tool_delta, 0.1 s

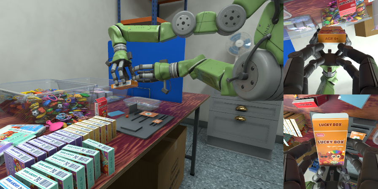R -72 106 760, 17 90 -40, 46 28 84, 58, tips 18 -38 146, 18 37 146, -18 37 146, -18 -37 147. L -17 67 741, -89 16 43, -46 -27 -85, 28, tips 19 22 147, 18 -22 147, -18 -22 146, -18 21 146. Base. Camera 269, 0 20 98, 100 -1 0

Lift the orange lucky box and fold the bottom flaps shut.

R500500500500500500485t500504500i500495499m500494499r500506499 L498501499499497497499i500501500m500500500r500500500 B500500500
